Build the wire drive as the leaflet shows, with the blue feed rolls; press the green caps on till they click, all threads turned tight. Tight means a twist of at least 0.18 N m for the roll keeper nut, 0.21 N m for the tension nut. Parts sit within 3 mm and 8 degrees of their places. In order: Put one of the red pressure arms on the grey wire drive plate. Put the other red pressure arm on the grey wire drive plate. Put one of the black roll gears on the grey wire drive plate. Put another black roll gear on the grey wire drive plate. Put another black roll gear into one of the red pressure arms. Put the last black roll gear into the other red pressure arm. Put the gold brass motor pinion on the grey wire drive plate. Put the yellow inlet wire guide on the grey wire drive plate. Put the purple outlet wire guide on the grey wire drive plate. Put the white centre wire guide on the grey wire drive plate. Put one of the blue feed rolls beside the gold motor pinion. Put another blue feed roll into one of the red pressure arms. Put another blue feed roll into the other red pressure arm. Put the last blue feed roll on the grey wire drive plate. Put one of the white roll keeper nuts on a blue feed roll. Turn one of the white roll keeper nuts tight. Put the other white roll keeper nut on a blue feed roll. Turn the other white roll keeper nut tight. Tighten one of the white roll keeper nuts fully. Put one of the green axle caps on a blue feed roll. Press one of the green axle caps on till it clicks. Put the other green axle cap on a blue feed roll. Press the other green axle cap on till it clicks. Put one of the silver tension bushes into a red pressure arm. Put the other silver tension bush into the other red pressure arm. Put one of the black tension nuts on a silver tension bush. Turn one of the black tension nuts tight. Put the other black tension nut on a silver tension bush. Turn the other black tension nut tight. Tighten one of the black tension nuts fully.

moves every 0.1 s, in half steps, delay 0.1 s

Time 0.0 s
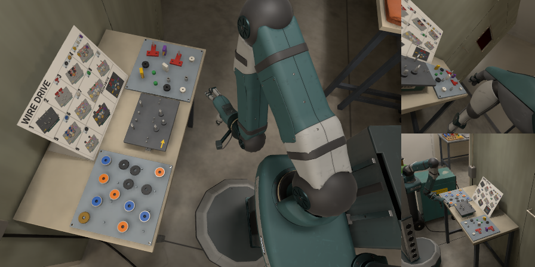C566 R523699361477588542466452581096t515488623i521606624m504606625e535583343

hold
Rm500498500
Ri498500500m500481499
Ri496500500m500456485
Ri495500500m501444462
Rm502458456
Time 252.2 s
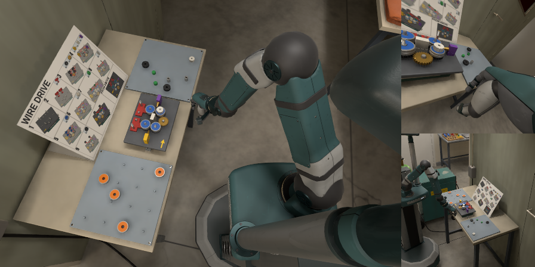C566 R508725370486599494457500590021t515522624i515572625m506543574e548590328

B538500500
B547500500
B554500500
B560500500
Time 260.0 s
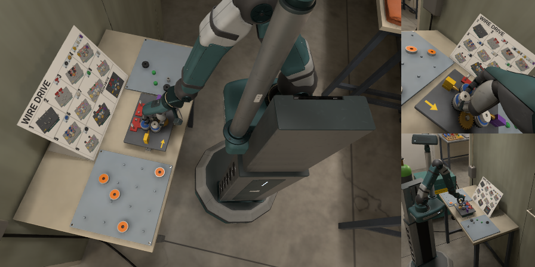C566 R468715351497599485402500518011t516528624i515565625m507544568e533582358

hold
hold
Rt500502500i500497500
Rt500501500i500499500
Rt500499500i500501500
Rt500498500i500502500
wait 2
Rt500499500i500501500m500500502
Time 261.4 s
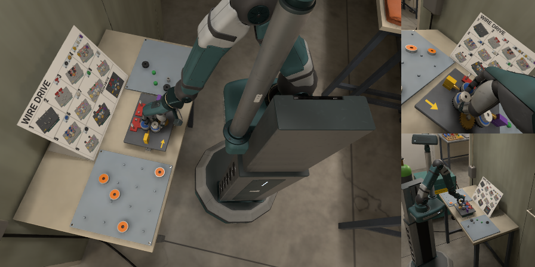C566 R468716351497599485402500518015t515525624i515569625m507543572e532583358

R503502513500504500500t500505499i500495499m500501501
R503502523500506500500t500499500i500499500m500501502
R489500522t500503499i500496499m499500500
R476500514500502500500t500498501i500501501m499500501
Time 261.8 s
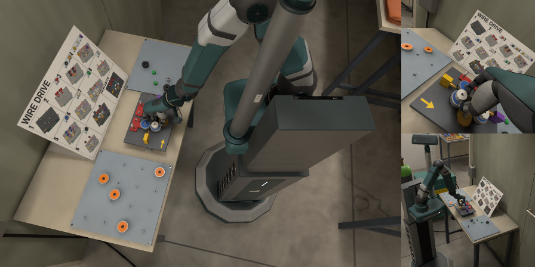C566 R468716354497599485402500521013t515527624i515567625m507544574e532583359

R485500494500498500500
R497500474500494500500
R493500465500492500500t503504500
R487500467500492500500t506506500
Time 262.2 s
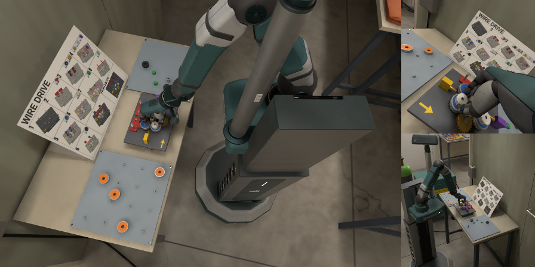C566 R466716353497599485402500519019t511521625i515568626m506543574e531584359

R513500474498494501500t507509499
R544500485t505510498
R538500506500502500500t501504499
R510500525500506500500t499499500
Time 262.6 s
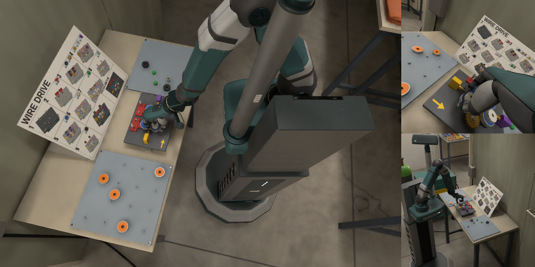C566 R470716347497599484401500516013t517528624i515570626m506544574e533583356

R509502534500508500500t498497501i499496499
R515500534500508500500i499494498
R488500527500506500500i500492498
R454500516i500491498
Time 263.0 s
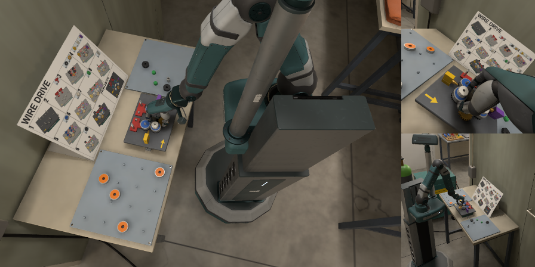C566 R471716353496599484402499521017t516526625i515571626m506544574e533582359

R463500496502498499500i500497500
R491500476499494498500i500501500
R492500468500494500500t503505499
R487500467500492500500t505506499
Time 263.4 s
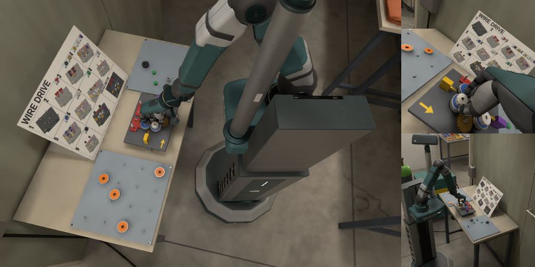C566 R466716351497599485402500519019t511521625i515567625m506544574e531583359

R513500474501494502500t506508499
R546500487500496503500t504510499
R538498506498502501500t501504499
R510498525500508500500t499499500
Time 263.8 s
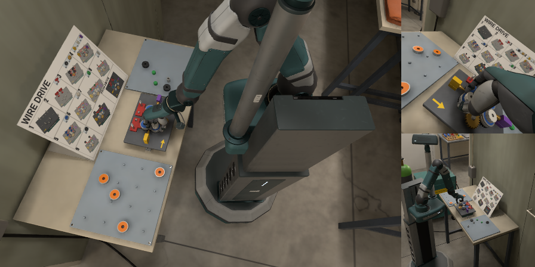C566 R470716347497599485401499515014t517528624i516570625m506544574e532583356

R507502535500508497500i499496500
R515502534499508498500i499494500
R488500527500506500500i499492499
R454500516500504500500i500491498
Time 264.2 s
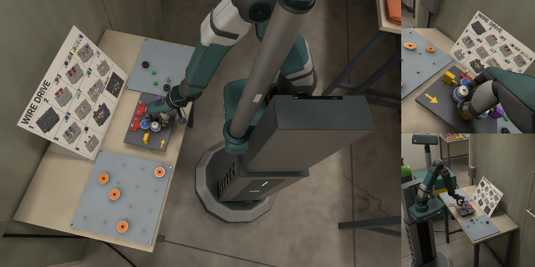C566 R471716353497599484402500521016t516526624i515571626m506544574e533582359

R463500496500498500500i500497499
R491500476500494500500i500501500
R492498468500492500500t503505500
R487500467500492500500t505506500
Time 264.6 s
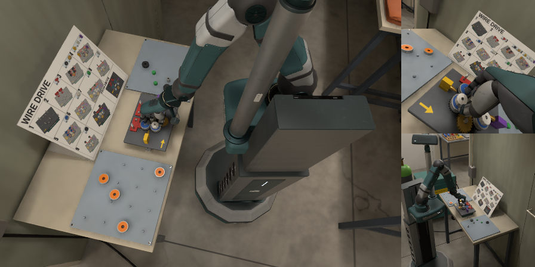C566 R466716351497599485402500519019t511521624i515567625m506544574e531584359

R513500474t506508499
R546500487498496501500t505510499
R538500506501500502500t501504499
R510500525500506500500t499499500
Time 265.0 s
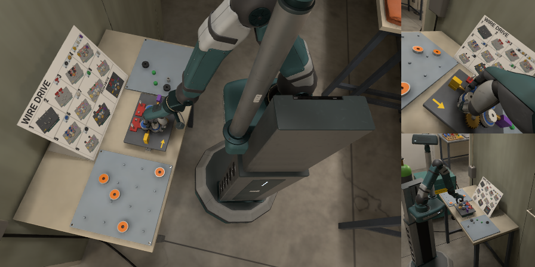C566 R470716347497599485401500515014t517528624i515570626m506544574e533583356

R507502535499510498500
R515500534500508500500i500494499
R488500527500506500500i500492499
R454500516i500491499
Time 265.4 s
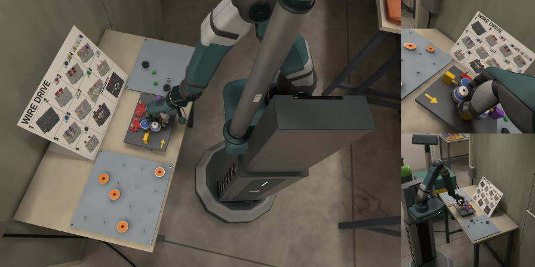C566 R471716353496599485402499520016t516526624i515571626m506544574e533582359

R463500496500498500500i500497499
R491500476500494500500i500501500
R492500468500492500500
R487500467500492500500t506506500
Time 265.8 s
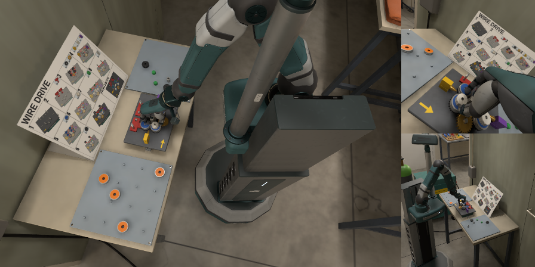C566 R466716351497599485402500519019t511521624i515567625m506544574e531583359

R513500474
R546500487498496501500t505510499
R536498507500502500500t501504499
R510498525500506500500t499500500
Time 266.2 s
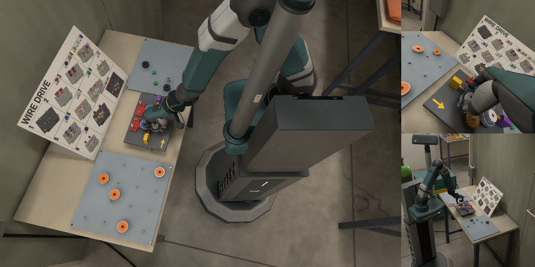C566 R469716347498599485401500515014t516527624i515567625m506544574e532583356

R509502534500508500500t498498500
R515502534500508500500i499494499
R488500527500506500500t499498500i499492499
R454500516500504500500i500491499
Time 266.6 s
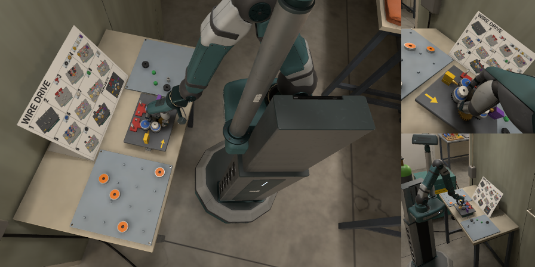C566 R471716353496599485402500521016t515527624i515571626m506544574e533582359

R463500496500500500500i500497499
R491500476500494500500i500501500
R492498468500492500500t503505500
R487500467500492500500t506506500
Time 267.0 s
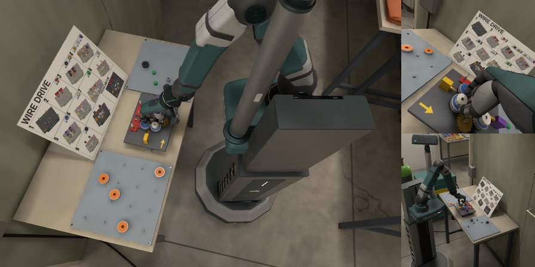C566 R466716351497599485402500519019t510521624i515567625m506544574e531584359

R513500474500494500500t507508499
R546500487t505510499
R538500506498502501500t501504499
R510500525500506500500t499499500
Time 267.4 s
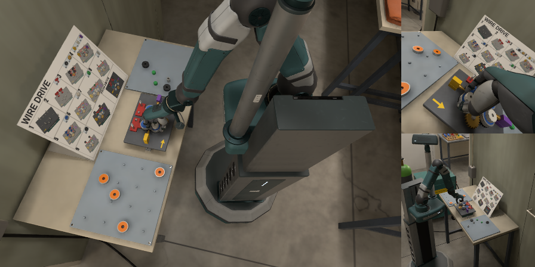C566 R470716347497599484401500515014t517528624i515570626m506544574e533583356

R507502535500508500500
R515500534500508500500i499493499
R488498527500506500500i500492499
R454500516i500491499
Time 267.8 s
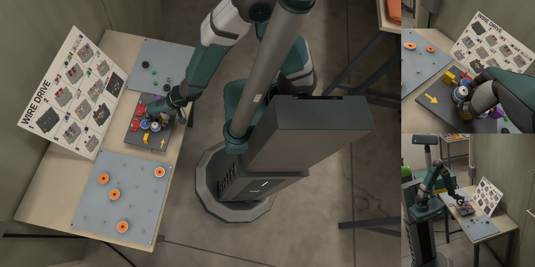C566 R471716353496599485402500521016t516526624i515571626m506544574e533582359

R463502496i500497499
R491500476500494500500i500501500
R492498468500492500500t503505500
R487500467500492500500t505506500
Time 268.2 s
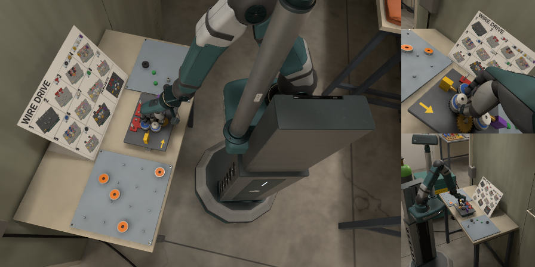C566 R466716352497599485402500519018t511521624i515566625m506544574e531584359

R513500474500494500500t506508499
R546500487t504510499
R536498507498502501500t501504499
R510498525500506500500t499499500
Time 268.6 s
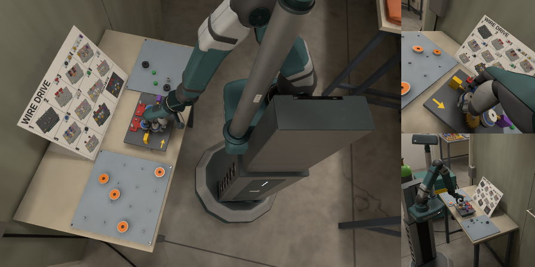C566 R470716347497599484401500515014t517528624i515570626m506544574e533583356

R509502534500508500500
R517502535500508500500i499494499
R503500523i499492499
R482500509i500490498
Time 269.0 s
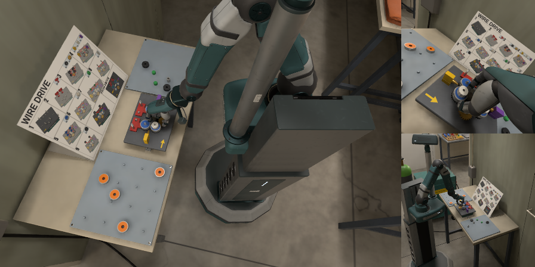C566 R472716353496599485402500520017t516527624i515573626m506544574e533582359

R480500503
Ri500498500
Ri500502501
hold
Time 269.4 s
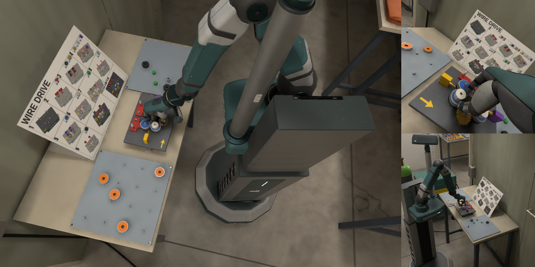C566 R469716354497599485402500521013t516526624i515566625m506543574e532583359

R496500501
R484502505500502500500i500501500
R475502507
R485500491500498500500
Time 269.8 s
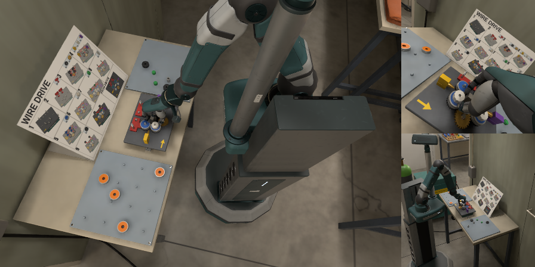C566 R467716355497599485402500521016t515525624i515568626m506544574e532583360

R496498472500494500500t500503500
R491500466500492500500t503505500
R487500467500492500500
R513500474498494501500t507509499
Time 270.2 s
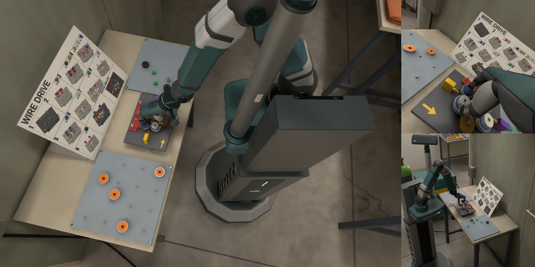C566 R465716350498599485401501517021t512519625i515568625m506544574e531584358

R544498485t505510499
R538498506498502501500t502504499
R510500525500506500500t499499500
R506502533502508499500t498498500i499496499
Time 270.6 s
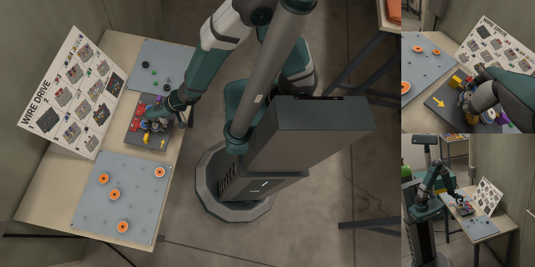C566 R471716348497599484401499517015t517528624i516572626m506544574e533582357

R515500534500508500500i499494499
R488500527500506500500i500492498
R456500515i500491498
R462502494i500497499
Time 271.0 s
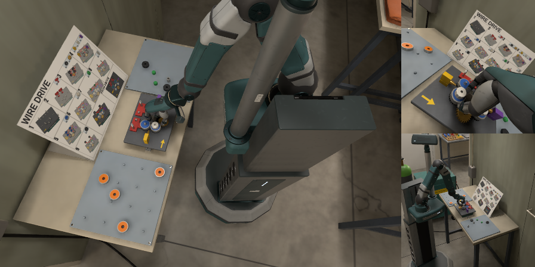C566 R470716354496599485402500521015t516526624i515569625m506544574e533583359

R490500477500494500500i500501501
R492498468501492502500
R487500467500492500500t506506500
R513500474500494500500t507508500
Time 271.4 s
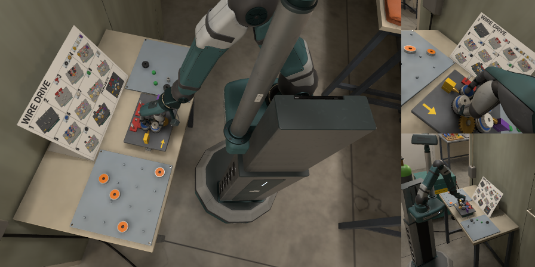C566 R466716350497599485402500518021t511520625i515568625m506544574e531584358

R546500487t505510499
R536500507498502501500t501504500
R509500524500506500500t499500500
R509502534500508500500t498498500
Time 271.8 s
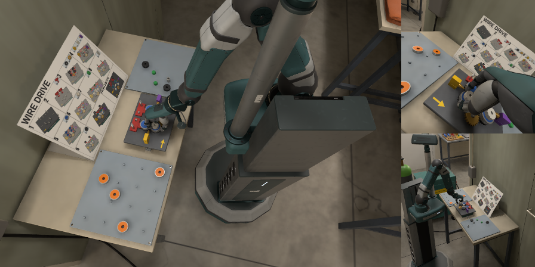C566 R470716348497599485401499516014t517528624i516572626m506544574e533583357

R516500536500508500500i499495499
R487500528499508498500i499492498
R454500516i500491498
R463500496500498500500i500497499
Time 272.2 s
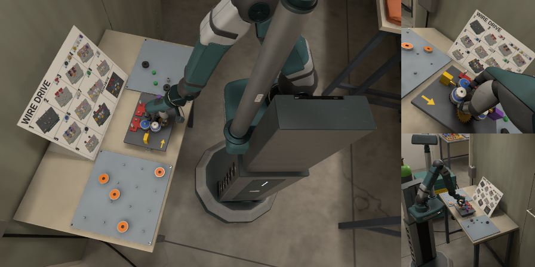C566 R468716354496599484402500522014t516526624i515568625m506544574e532583359

R491500476500492500500t500501500i500501501
R492500468501492502500i500502501
R485500468500492500500t506506500
R513500474500494500500t506508499
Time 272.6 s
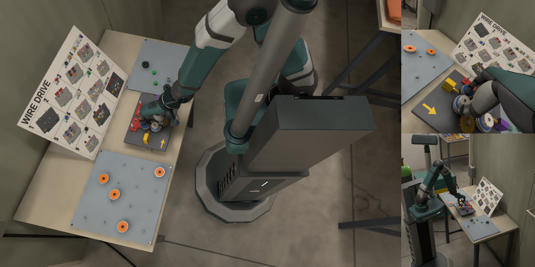C566 R466716350497599485402500518021t511520625i515568626m506544574e531584358

R546500487t505510499
R538498506498502501500t501504499
R509498524500506500500t499500500
R506502533500508500500t498498500i499496499
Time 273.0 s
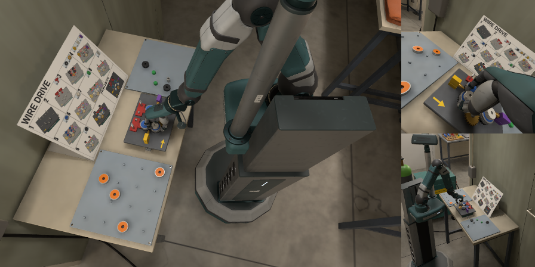C566 R471716348497599484401500516015t517528624i516572626m506544574e533582357

R515502534500508500500i499494498
R490500529500506500500i499492498
R457500516500504500500i500491498
R463500496500498500500i500497500
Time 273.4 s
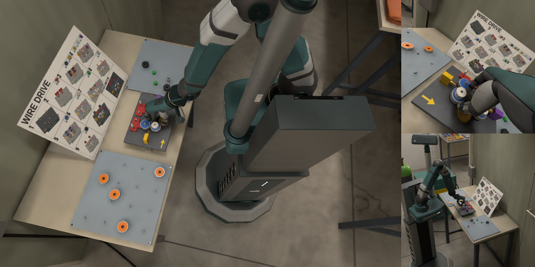C566 R469716354496599485402500521014t515526624i515567625m506543574e533583359

R490500477500494500500i500501501
R491498469500492500500
R487500467500492500500t506506500
R513500474t507508500
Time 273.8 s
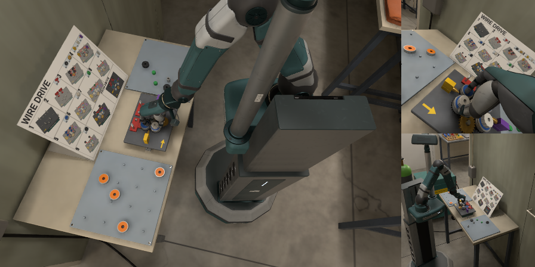C566 R465716350498599485401500517021t511519625i515568626m506543574e531584358

R544500485498496501500t505510499
R538498506500500500500t501504500
R510500525500506500500t499500500
R506502533500510500500t498498500
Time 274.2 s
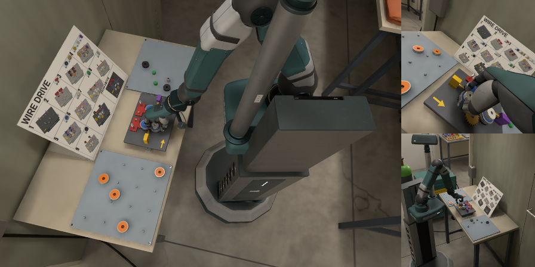C566 R471716348497599485401500516015t517528624i516573626m506544574e533582357

R513500536500508500500i499494499
R488500527500506500500i500492498
R456500515i500492498
R463500496i500497499
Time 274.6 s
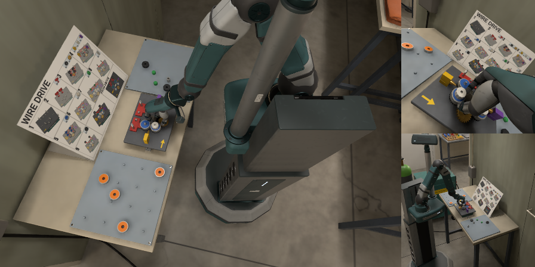C566 R468716354496599485402499521014t515526624i515567625m506544574e532583359

R491500476500494500500i500501501
R492498468500492500500
R485500468500492500500t506506499
R511500476500494500500t506508499
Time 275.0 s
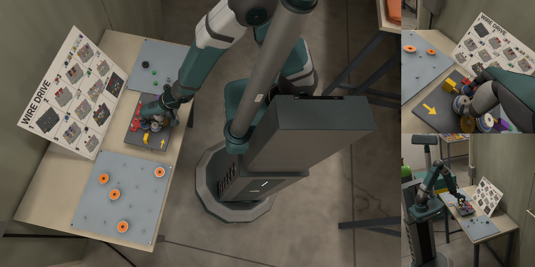C566 R465716349498599485401500517021t512519625i515568626m506544574e531584358

R546500487t504510499
R538498506498502501500t501504500
R510500525500506500500t499499500
R507502535500508500500i499496499
